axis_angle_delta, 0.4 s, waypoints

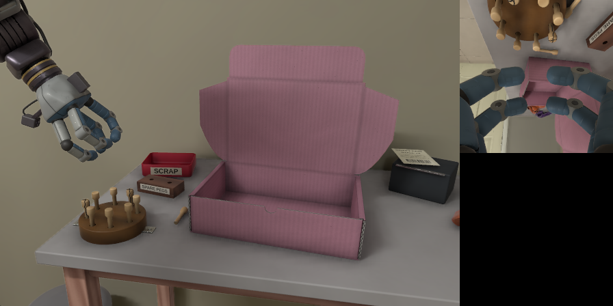R 705 -12 931, 8 -59 -80, 99 12 1, 20, tips 18 -18 131, 18 18 130, -18 18 130, -18 -18 130. Camera 140 -336 1130, 93 17 -31, 18 -98 1

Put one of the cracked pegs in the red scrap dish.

position: 2.9 -3.5 -3.3; rotation: 0.83 0.56 0.10 0.1; thumb: 0.0 0.0 0.0; index: 0.0 0.0 0.0; middle: 0.0 0.0 0.0; ring: 0.0 0.0 0.0
